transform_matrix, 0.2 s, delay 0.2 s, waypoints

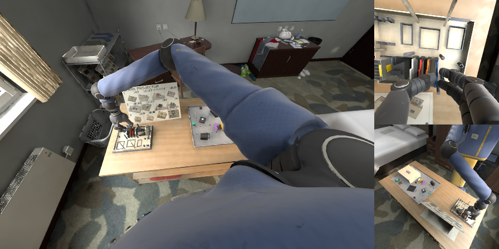R 808 145 876, 3 3 -100, 30 95 3, 3, tips 0 -12 176, 15 15 178, -15 13 178. Base. Head -26 53. Camera 126 -34 1645, 54 -26 -80, -43 -90 0
matrix: -0.954 0.298 0.026 0.808 0.299 0.954 0.026 0.145 -0.017 0.032 -0.999 0.876; gripper: 0.003; thumb: 0.000 -0.012 0.176; index: 0.015 0.015 0.178; middle: -0.015 0.013 0.178
base: 0.000 0.000 0.000
head: -0.446 0.920

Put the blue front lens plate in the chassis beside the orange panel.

matrix: -0.954 0.298 0.026 0.809 0.299 0.954 0.031 0.146 -0.016 0.038 -0.999 0.878; gripper: 0.007; thumb: 0.000 -0.011 0.176; index: 0.015 0.017 0.178; middle: -0.015 0.017 0.178
head: -0.441 0.919
